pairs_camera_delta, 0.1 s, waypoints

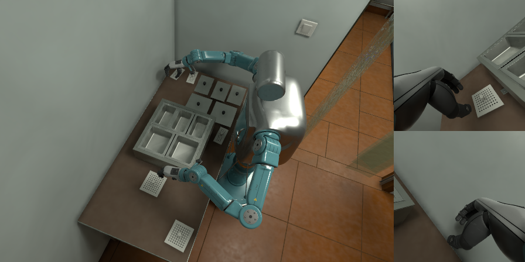R -159 -359 1625, -28 48 83, -95 -24 -18, 39, tips 15 19 124, 21 74 125, 4 74 125. L -144 230 1274, -27 45 85, 93 34 11, 40, tips 15 -20 124, 21 -74 125, 5 -75 125. Base. Camera 1426, 7 -51 -86

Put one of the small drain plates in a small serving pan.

R: position x=+1 y=-5 z=+9 rotation rx=-0.5 ry=+2.7 rz=+2.2 grip=-6 thumb thumb_x=+0 thumb_y=+4 thumb_z=+0 index index_x=+0 index_y=-3 index_z=+0 middle middle_x=+0 middle_y=-5 middle_z=+0 | L: position x=+0 y=+0 z=+0 rotation rx=-0.2 ry=+0.7 rz=-0.1 grip=-1 thumb thumb_x=+0 thumb_y=+0 thumb_z=+0 index index_x=+0 index_y=-1 index_z=+0 middle middle_x=+0 middle_y=+0 middle_z=+0 | base forward=+0 left=+0 turn_left=+0.0
